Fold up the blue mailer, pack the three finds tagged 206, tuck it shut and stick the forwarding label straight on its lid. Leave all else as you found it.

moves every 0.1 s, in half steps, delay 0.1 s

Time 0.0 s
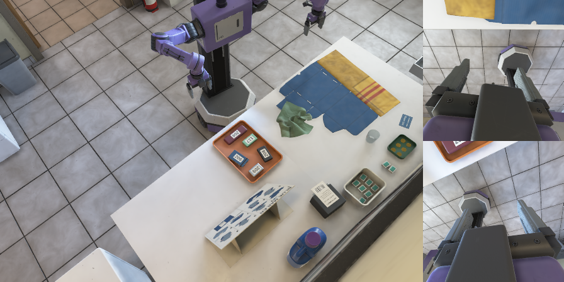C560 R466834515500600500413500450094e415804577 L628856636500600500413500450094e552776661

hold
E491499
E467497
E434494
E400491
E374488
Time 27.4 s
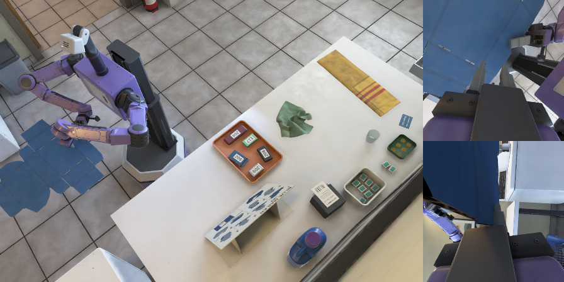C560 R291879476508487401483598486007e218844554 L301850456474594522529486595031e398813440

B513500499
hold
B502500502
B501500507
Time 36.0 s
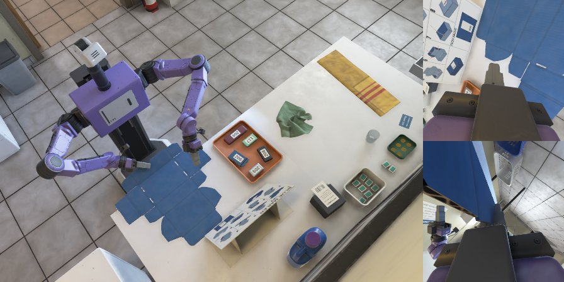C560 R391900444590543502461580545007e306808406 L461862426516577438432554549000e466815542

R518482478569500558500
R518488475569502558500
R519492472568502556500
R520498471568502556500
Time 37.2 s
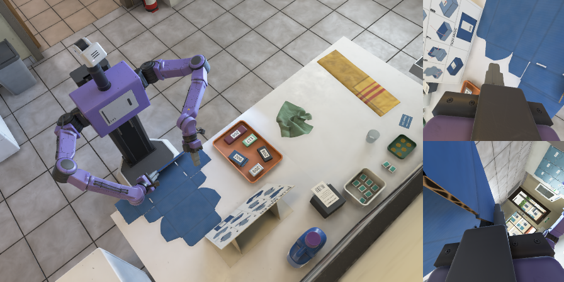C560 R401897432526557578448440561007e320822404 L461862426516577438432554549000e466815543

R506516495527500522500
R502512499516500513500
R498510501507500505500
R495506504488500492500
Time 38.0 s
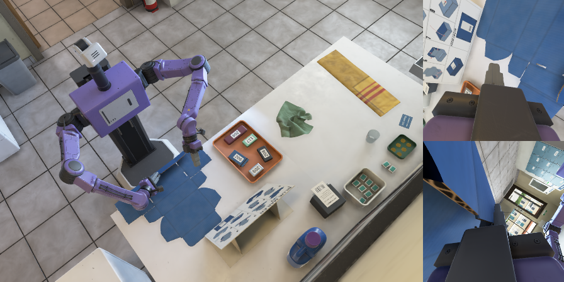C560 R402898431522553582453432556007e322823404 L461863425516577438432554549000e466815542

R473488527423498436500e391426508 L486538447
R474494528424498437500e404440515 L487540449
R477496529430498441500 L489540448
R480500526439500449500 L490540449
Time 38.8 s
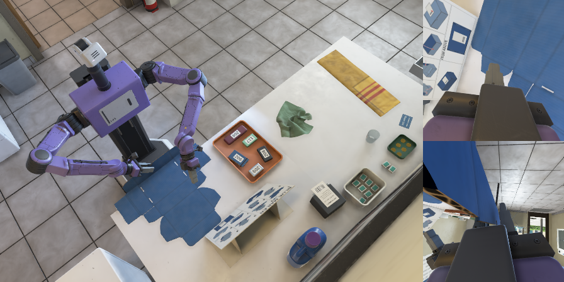C560 R395896440566569530438528573026e297803408 L457876407516577438432554550000e462820523

R440444473495500497500 L487538449
R427428456494494502500 L486540450e476534450
R434432440487486506496 L484536451
R472462410473470514500e457498517 L486538450
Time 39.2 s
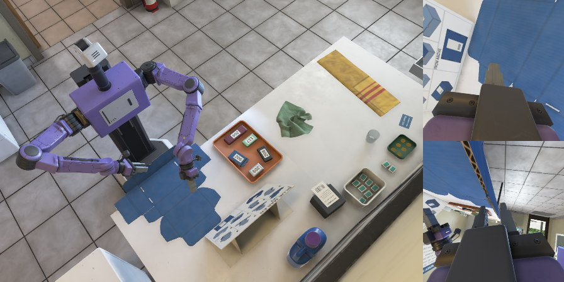C560 R386889436569567526439535571028e283799413 L455884398516577438432554550000e457824514

R513494382459456520496 L489540448
R541516359450446524500 L490544449
R550522355447444524495 L491546451
R549520356446444522500 L492548461
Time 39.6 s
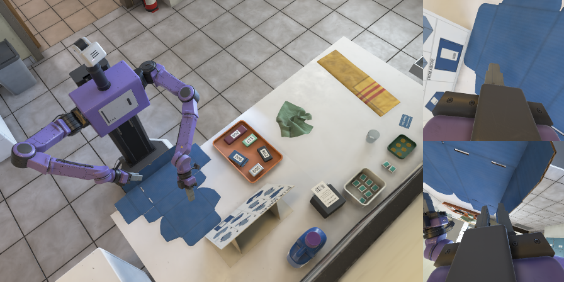C560 R385885418556579525422541547020e282799413 L452890389516577438432554550000e452830505

R547518357445444521496 L492550473
R549518356445444521500e609520482 L496550488
R552518354445444521497e610530487 L499546496
R552518351445444521500e608538491 L502534499
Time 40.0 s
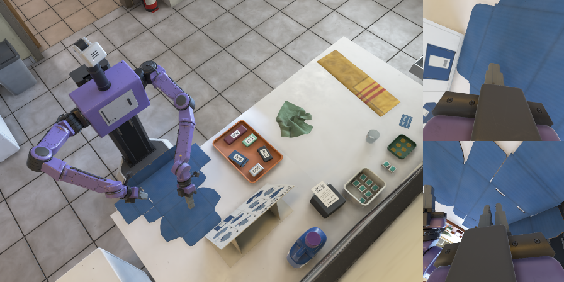C560 R393888393538591514408538503011e301801409 L451899384516577438432554550000e446836499

R552516351443444522500e608544498 L500526500
R552514351443444522500e607556502 L498516501
R552516354445446521493 L498514501
R548526367451450519500 L498518501
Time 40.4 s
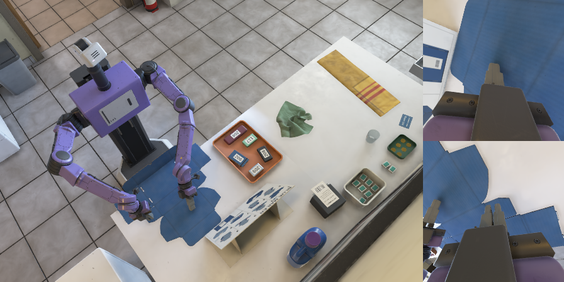C560 R403892367524597494410520461007e320809408 L451904384516577438432554549000e445838498

R542540389458458515500 L500520500
R529556428472474510500 L500520500
R517564463
R508550488493498501500
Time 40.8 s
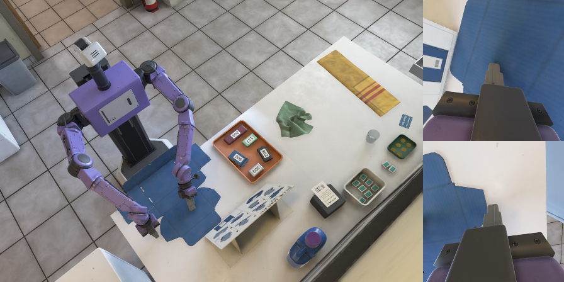C560 R410898348519595476423499436000e336823410 L451905384516576437432555549000e445839498

hold
hold
R502502496
hold
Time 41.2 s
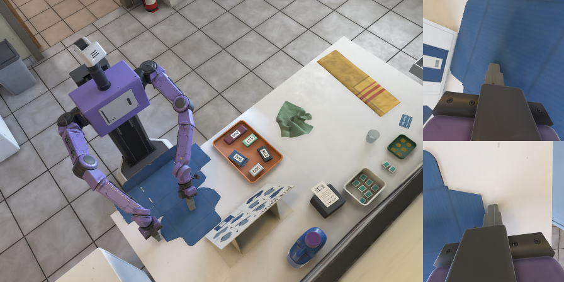C560 R411904347519595473424497436000e338827410 L451905384516576437432555549000e445839498

R502504496 L498520501
R506512498 L498524501
R511520501 L498528501
R515522503 L500530500504502502500
R517518505
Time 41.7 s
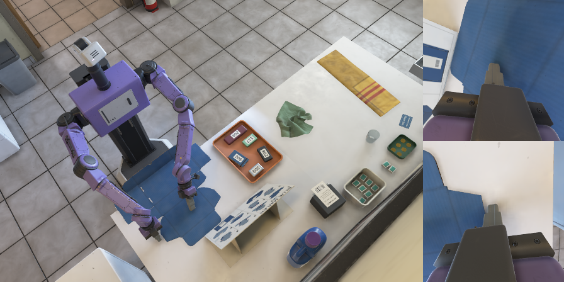C560 R411905347519594473423497436000e339828411 L451905384517576437432555548000e445839498

R517512505
R519508508
R519508508
R515508506
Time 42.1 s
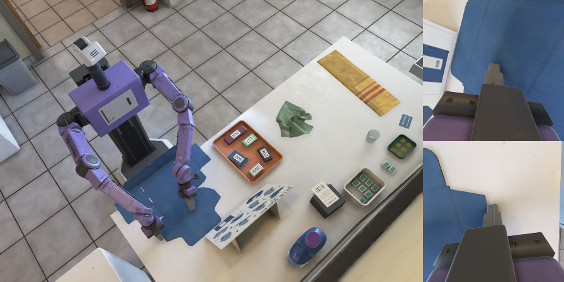C560 R413906348519594473423496436000e341829412 L451905384517576437433556549000e444839498

R514506504
R512504503
R512498503
R512494503
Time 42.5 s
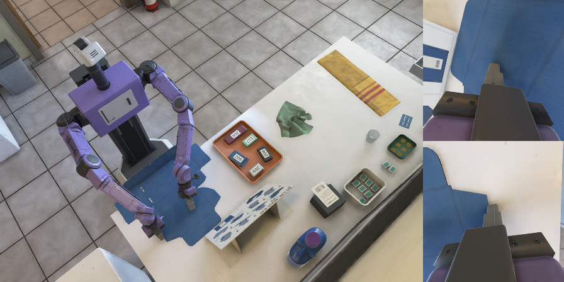C560 R413906348518594472423496436000e341829412 L451905384517576437433556549000e444839498

R514486504503498498500
R515484506506498495500
R518478506507500492500
R520474509510500490500
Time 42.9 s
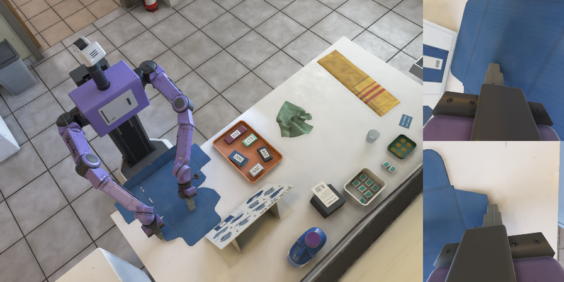C560 R414903349518594473424496436000e341827412 L451905384517576437433556549000e444839498

R527468514511500488500
R531466519513500487500
R535470521513500484500
R533474519513500484500
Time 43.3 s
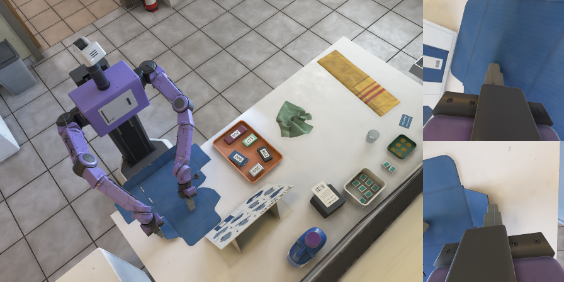C560 R415898350523594476423502436000e339824411 L451905384517576437433556549000e444839498

R518476506516498482500
R502478493517498479540e461504477
R497494487517500473540
R503516490513502469540
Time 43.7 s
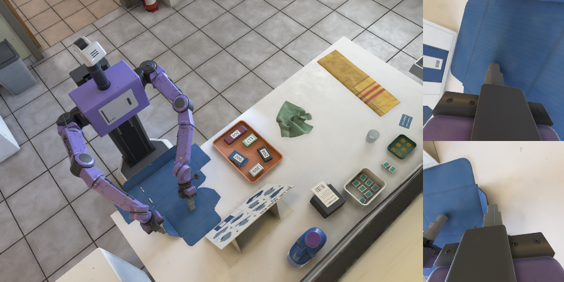C560 R419892353533593485425516436000e336823410 L451905384516576437433555549000e444839498

R509550495515504470534 L501530502
R512570498516502472500
R522558508520500477500
R531526519518500478500
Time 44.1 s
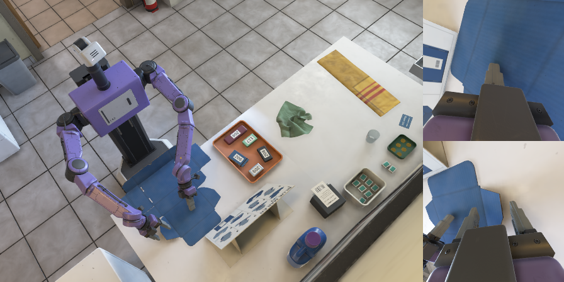C560 R419897352549587492429535439065e329828406 L451905384516576437433555549000e445839498

R535494521517500479500
R531480519516500482500
R523474513514500486500
R520474509511500488500
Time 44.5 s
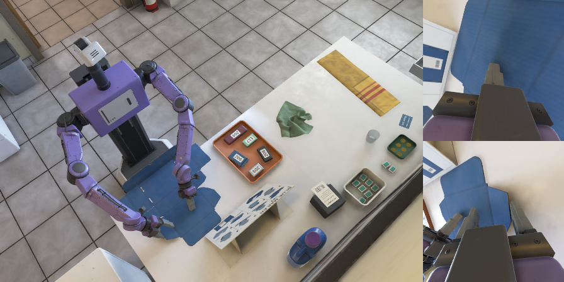C560 R423899355559581500433548443065e328833405 L451905384516576437433555549000e445839498

R515482506
R510494503503500498480
R502508496
R495520491501500502467
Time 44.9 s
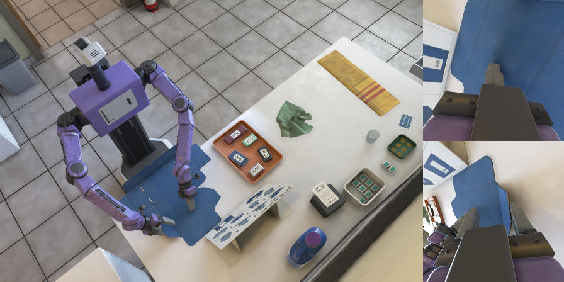C560 R425894358564577505437556446053e327832405 L451905384516576437433556549000e445839498

R491526492504498502500
R488528497505496503500
R490522500
hold
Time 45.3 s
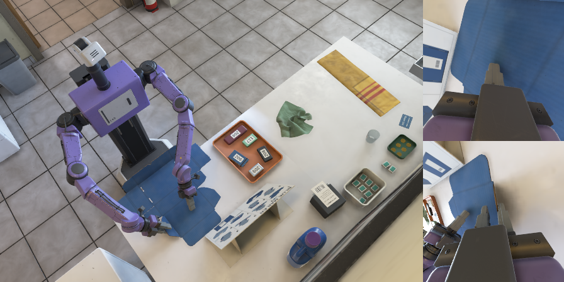C560 R423897357563577506437556447020e327834405 L451905384516576437433556549000e445839498

hold
R506508498501500502480
hold
hold
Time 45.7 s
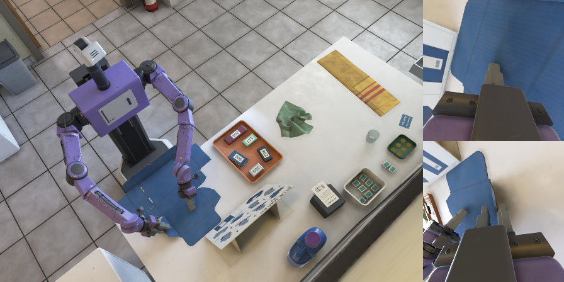C560 R422898357563578507437556447006e326834405 L451905384516576437433556549000e445839498

hold
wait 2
L501490514507502505510e517490515
L503456533512502508518e535468534
L504456579518506516500e564462564
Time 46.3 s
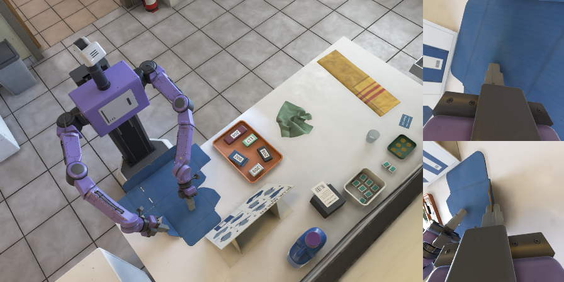C560 R422898357562578508437556446002e326834405 L452904384517576437433556549008e445838498

Re506498501 L512466618523510520514e577464590
R499506498e506498501 L512490647526512523500e580474607
Re500506500 L514498655529514523514e571484612
R499506498500500503500 L512502657529514523500
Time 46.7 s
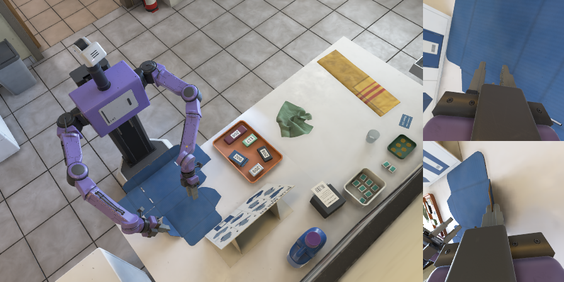C560 R423898357563577508437557447002e326834405 L453898401506584446431542558032e457832512

L512500657529514523514
L511502658529514523500
L512500657530514525514
L512500657528514526500e522504608
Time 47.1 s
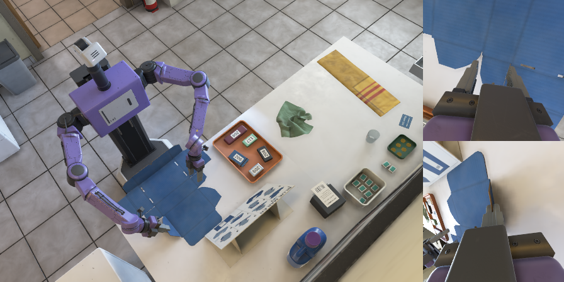C560 R423898357563577508438557447002e326835405 L455898425493590458431526567060e466830532

L512504649527512524500
L507520612521510517500
L504538566513506510500
L501548527507504505500
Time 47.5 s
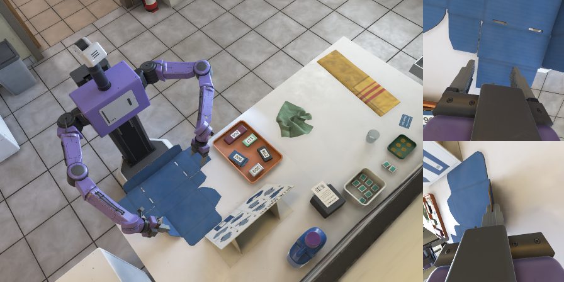C560 R423898357563577508438557447002e326835405 L457899453476594475434504575074e469831549

R499506498498500501500 L499546508504502502503
R496498498496500495500 L500540503
R493486501493500485500 L500534500
R490474503492498473500
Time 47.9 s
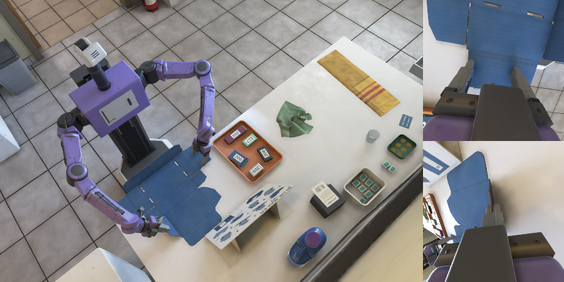C560 R423898357563577508438557446002e325835404 L457905457474594478435500576077e469832550

R488462504491496463500
R482452509490494452500 L501534502
R477442516485490443500
R470438524482486435500
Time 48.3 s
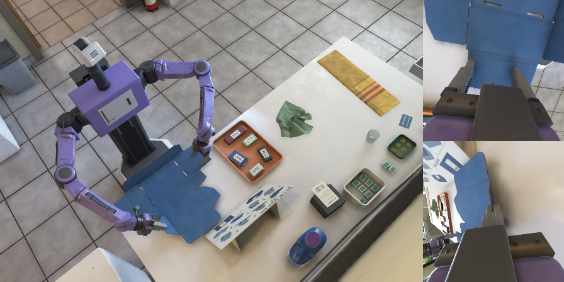C560 R420891358578563504451565442002e311835401 L457905456474594478436500577077e469832549

R465436530478482433500
R460436540472480430500
R455438549468478431500
R450444556464474432500
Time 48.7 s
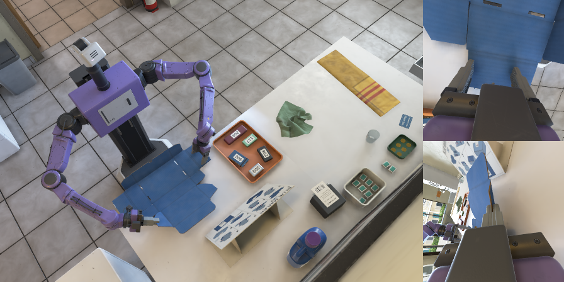C560 R415881362594533505479570432002e292847403 L457905457474594479437500578077e469833549

R447452562459470433500 L503534500
R443462566455468434500
R441472570452466436500
R439482574447462440500e501532514
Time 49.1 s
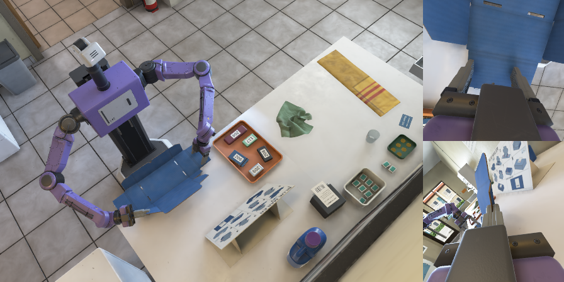C560 R404870372598491516519549415002e282861409 L457905457474594479438500578077e469833549

R440492576445460444500e514518504
R443504576442460449500
R446516574441460455500e529508495
R449526571439458459500e537502491
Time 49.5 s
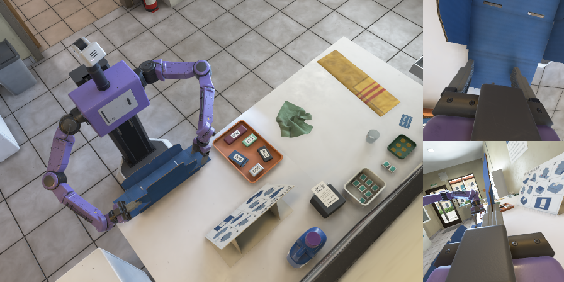C560 R392867385584466542547508412002e282866411 L457905457474594479438500578077e469832549

R454534567436458462500
R456546563435462467500
R461554560437468469500
R466562553439472472500
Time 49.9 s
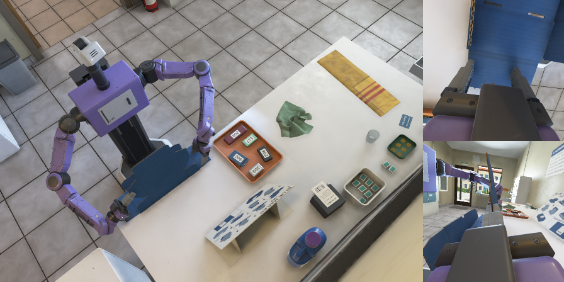C560 R382869397563468571561463430002e287866410 L457905457474594479437500578077e469832549

R471566547440476473500
R476564537444482475500
R481560533450488479500
R487554526460492486500
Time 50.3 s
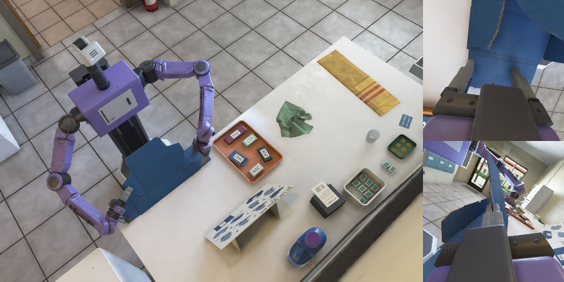C560 R376877405549484586559434454002e288866410 L457905457474594478436500576077e469832549

R494544518472494494500
R505522503494498505500
R517498486517502515500
R535472467541508526500
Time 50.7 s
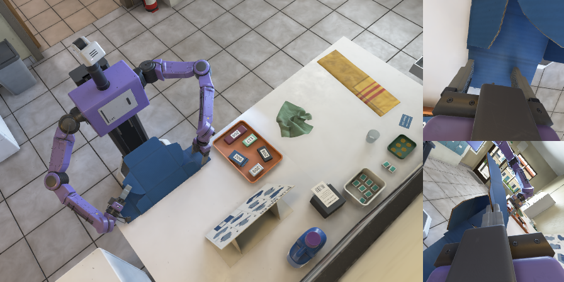C560 R372882409545497589548417472002e285866410 L457905457474594478436500576077e469832549

R548456449557514534500
R562448433571522541500
R571450423577528546500
R578460415577528551500
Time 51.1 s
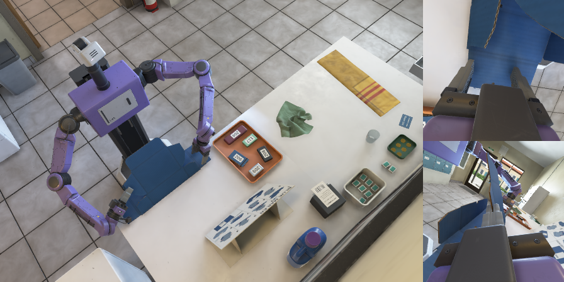C560 R378874402552478583558438447002e289866410 L457905457474594478435500576077e469832549

R583474411575526555500
R583488411569522558500
R579502416563518557500
R568512428553510550500
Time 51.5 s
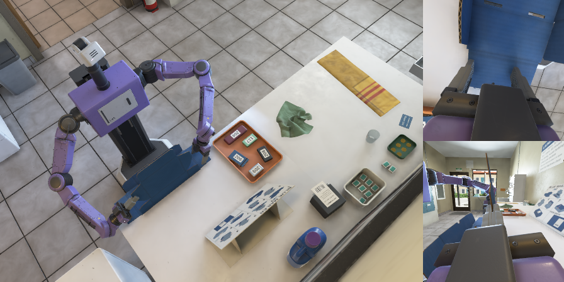C560 R390867388572464560559487421002e291865409 L457905457474594478435500576077e469832549

R556516442542504540500
R538516464526502526500
hold
hold
